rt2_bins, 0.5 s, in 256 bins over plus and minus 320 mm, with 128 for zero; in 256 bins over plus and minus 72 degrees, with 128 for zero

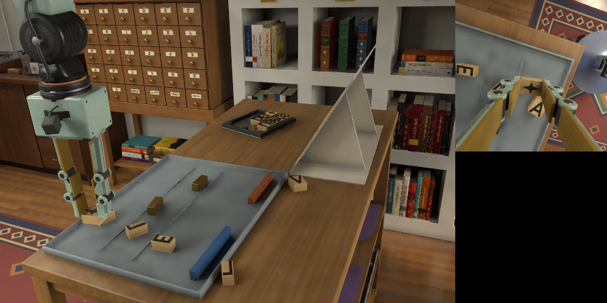R 126 -518 89, 0 0 -100, -16 99 0, 41. Camera -442 -1117 533, 82 40 -41, 42 -91 -6

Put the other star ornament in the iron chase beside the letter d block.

0 182 123 132 127 128 118 201
